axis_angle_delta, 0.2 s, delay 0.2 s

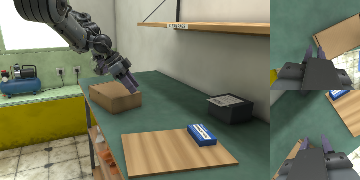R 268 -178 118, 46 -35 -82, -69 -72 -7, 43. L 287 118 127, 20 -22 -95, -56 -83 8, 20. Base. Camera -169 -836 378, 53 79 -32, 83 -56 -1

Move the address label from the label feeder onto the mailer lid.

right position: 3.4 -5.5 0.1; rotation: -0.75 0.08 0.66 25.8; gripper: 4.0
left position: -1.8 -2.7 0.4; rotation: 0.16 0.09 0.98 25.4
base: 0.0 0.0 0.0
